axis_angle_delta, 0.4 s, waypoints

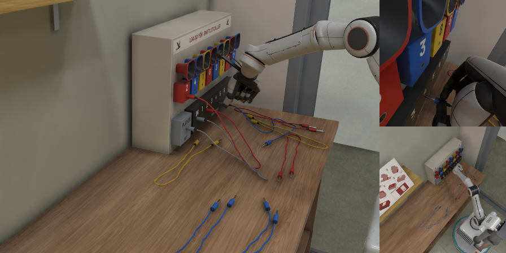R 771 -389 76, 40 3 -91, 7 -100 0, 0, tips 25 51 155, 26 79 157, 9 64 89, -14 61 79, -31 59 72. Base. Camera 173 1243 684, 39 -84 -37, -90 -43 4

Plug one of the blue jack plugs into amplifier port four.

position: 0.3 -0.1 0.1; rotation: 0.00 -0.90 0.44 1.1; gripper: 0.0; thumb: 0.2 1.0 -0.5; index: 0.1 -0.9 -0.5; middle: 0.0 0.0 0.1; ring: 0.0 0.0 0.1; little: 0.0 0.0 0.1
base: 0.0 0.0 0.0
